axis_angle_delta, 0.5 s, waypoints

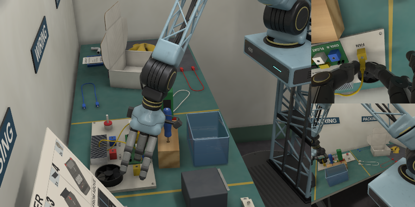R 761 323 93, 26 -7 -96, 44 90 6, 5, tips 0 -17 174, 30 96 176, 0 12 177, -30 96 176. Base. Camera 1008 1406 893, -24 -84 -49, -95 30 -5

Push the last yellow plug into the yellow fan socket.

position: 0.7 -0.2 -0.5; rotation: -0.37 -0.92 -0.09 10.0; gripper: 0.0; thumb: 0.0 3.5 -2.0; index: 0.0 0.0 0.0; middle: 0.0 -5.2 -3.9; ring: 0.0 0.0 0.0
base: 0.0 0.0 0.0
